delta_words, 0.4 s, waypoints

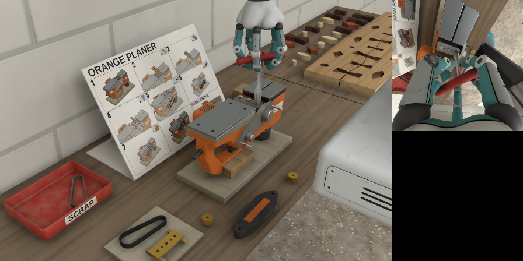R 151 423 950, 6 99 -10, 33 -11 -94, 35, tips 0 -26 146, 23 -8 146, 15 20 146, -15 20 146, -23 -7 146. Base. Camera 698, 0 54 84, 100 0 0

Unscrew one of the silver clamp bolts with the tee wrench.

R left 4 up 49 away 6 cw 3 open 20t500491501i510497501m506508501r494508501l490496501 B500500500
